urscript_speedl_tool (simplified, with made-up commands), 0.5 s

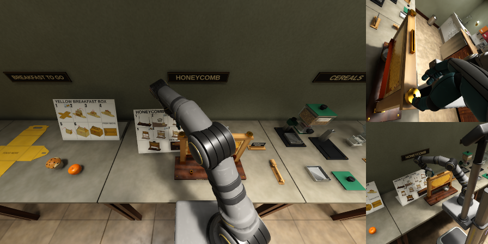R 4 457 401, 0 100 2, 82 1 -57, 37, tips 13 14 104, 20 63 105, 5 64 105. Base. Head 0 45. Camera 783, 0 71 71, 100 0 0

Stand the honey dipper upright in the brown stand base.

speedl(in_tool([0.032, 0.165, -0.031, 0.22, 0.30, -0.28]), a=5)
rq_move(208)
set_thumb([0.002, 0.036, -0.007])
set_index([-0.002, -0.018, -0.001])
set_middle([0.000, -0.018, -0.003])
set_base([0.000, 0.000, 0.000])
set_head([0.00, 0.00])
